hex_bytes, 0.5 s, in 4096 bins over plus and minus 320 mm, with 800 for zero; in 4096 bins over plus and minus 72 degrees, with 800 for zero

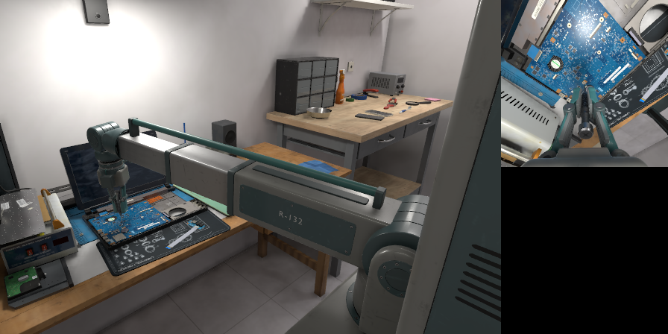R -392 487 853, 2 100 5, 100 -1 -8, 10. Base. Camera 576, 0 38 92, 100 -1 0

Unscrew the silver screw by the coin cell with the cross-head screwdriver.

7F180F7FF7AA7E9E38FF2800800800
